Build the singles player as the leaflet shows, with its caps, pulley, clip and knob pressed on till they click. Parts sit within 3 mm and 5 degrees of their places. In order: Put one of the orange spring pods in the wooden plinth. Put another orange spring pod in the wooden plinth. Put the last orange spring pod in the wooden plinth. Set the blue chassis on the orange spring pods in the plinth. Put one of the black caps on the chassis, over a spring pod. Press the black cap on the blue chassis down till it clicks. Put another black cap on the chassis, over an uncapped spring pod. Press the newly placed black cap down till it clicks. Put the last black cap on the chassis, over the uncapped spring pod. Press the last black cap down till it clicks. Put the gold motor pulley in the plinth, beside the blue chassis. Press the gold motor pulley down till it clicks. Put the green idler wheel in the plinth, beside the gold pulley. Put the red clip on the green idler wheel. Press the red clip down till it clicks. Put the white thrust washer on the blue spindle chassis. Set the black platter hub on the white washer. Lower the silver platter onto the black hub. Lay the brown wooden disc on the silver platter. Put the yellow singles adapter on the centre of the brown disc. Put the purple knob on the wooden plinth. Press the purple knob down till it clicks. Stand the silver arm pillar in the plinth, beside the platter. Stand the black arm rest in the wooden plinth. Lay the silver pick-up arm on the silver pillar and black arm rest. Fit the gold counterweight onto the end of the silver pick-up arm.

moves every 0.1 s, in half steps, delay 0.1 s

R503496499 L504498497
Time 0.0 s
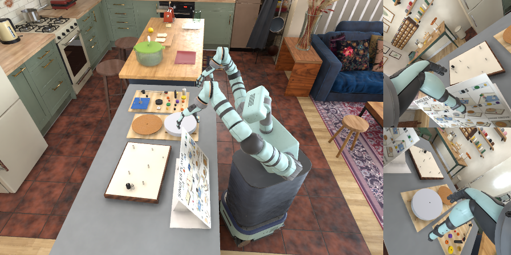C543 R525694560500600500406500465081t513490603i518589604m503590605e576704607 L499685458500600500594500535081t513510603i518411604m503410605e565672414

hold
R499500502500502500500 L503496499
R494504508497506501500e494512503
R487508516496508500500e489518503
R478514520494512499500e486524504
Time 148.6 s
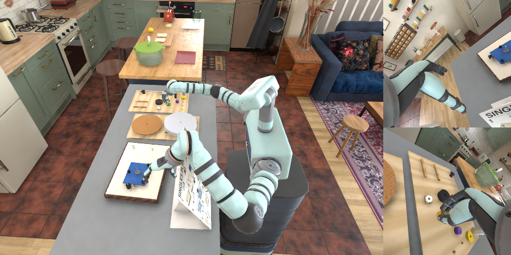C543 R456750590500600500440500580011t513526605i520548605m506551605e545715573 L476674373500600500599500516081t513510603i518411604m503410605e546668333

R497494485498496499500
hold
hold
hold
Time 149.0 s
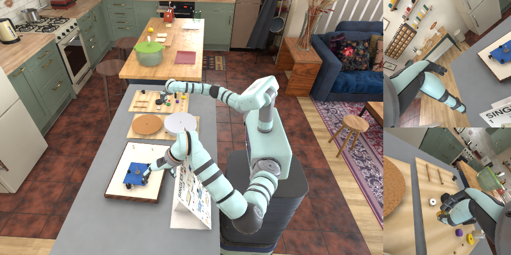C543 R454748586500600500437500578011t513526605i520548605m506551605e544714572 L475675373500600500599500516081t513510603i518411604m503410605e546668333

hold
B499498507
B499495520
B498491534
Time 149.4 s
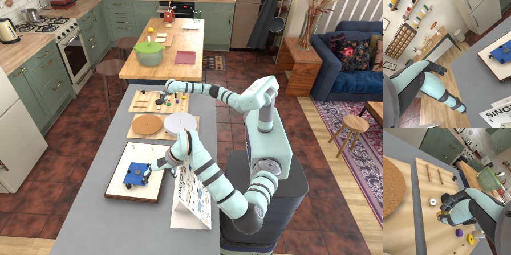C543 R453748585500600500437500577011t513526605i520548605m506551605e543714572 L476675372500600500599500516081t513510603i518411604m503410605e548668333

B497487547
B496484557
B496483565
B496482570
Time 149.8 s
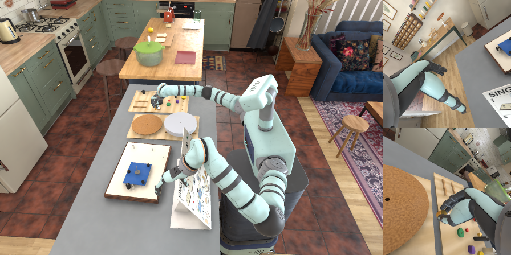C543 R438748569500600500427500568011t513526605i520548605m506551605e528714568 L489675361500600500595500530081t513510603i518411604m503410605e566668332

B496481571
B496481569
B496482565
B497485557
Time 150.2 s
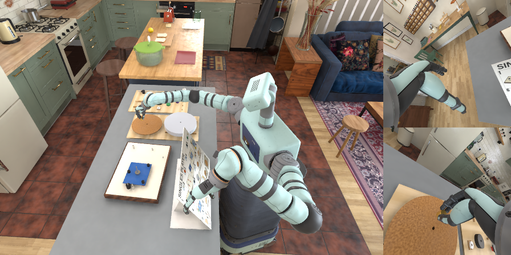C543 R418748539501600500414501551011t513526605i520548605m506551605e506714557 L513675347500600500587500550081t513510603i518411604m503410605e594668335

B497488547
B498491535
B499494521
B499497510
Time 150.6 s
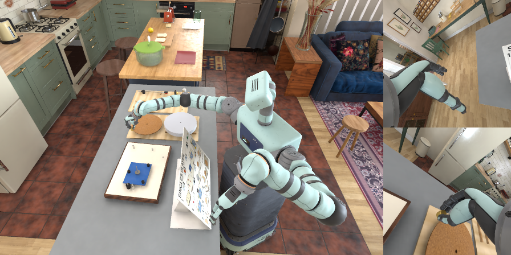C543 R408748517501600500407501538011t513526605i520548605m506551605e493714547 L531674341500600500579500562081t513510603i518411604m503410605e612668340

Rt501505499m499496499 B498498510
B496496522
B493493536
B490490549
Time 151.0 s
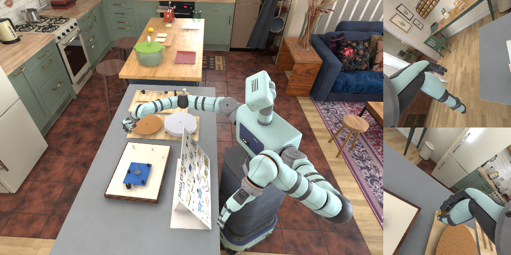C543 R406748508501600500406501533010t513526605i520548605m505551605e490714544 L537675339500600500575500566081t513510603i518411604m503410605e619668342

B489488559
B488486566
B487486570
B487486571
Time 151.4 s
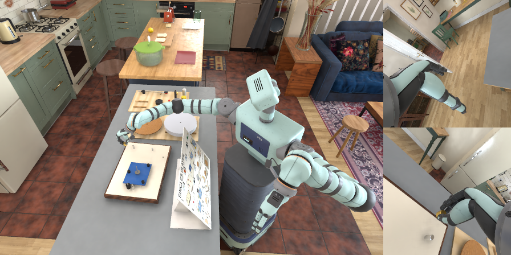C543 R405748480500600500401500516010t513526605i520548605m505551605e480714530 L563674336500600500563500578081t513510603i518411604m503410605e643668354

B488486568
B488487563
B490489555
R502496501499500502500 B492491544
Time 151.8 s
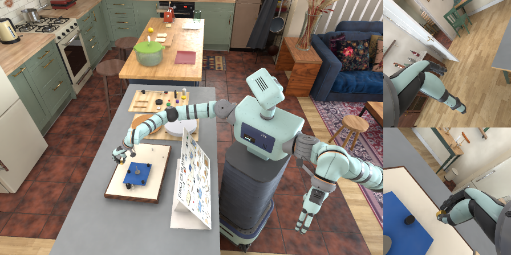C543 R409748447501600500400501495010t513526605i520548605m505551605e473714510 L594674338500600500545500589081t513510603i518411604m503410605e668668372

Rt499505499m501498499 B494494531
B497497516
hold
hold
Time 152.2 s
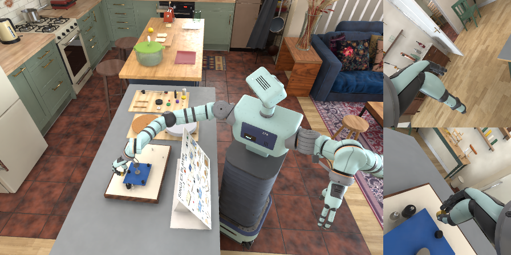C543 R413748431500600500401500485010t513526605i520548605m505551605e470714501 L608674342500600500536500593081t513510603i518411604m503410605e678668383

hold
hold
hold
R504486500500496500500
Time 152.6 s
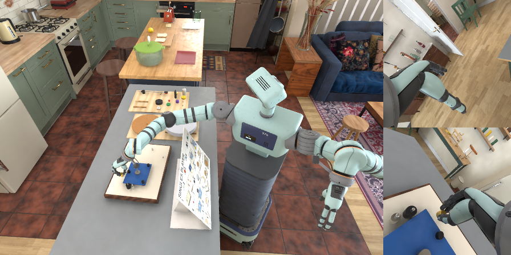C543 R413748431500600500401500485011t513527605i520548605m506551606e470714501 L608675342500600500536500593081t513510603i518411604m503410605e678668383

R507480495500490500500
R517480482500484500500
R526484469500480500500 L502498501
R531488464500478500500
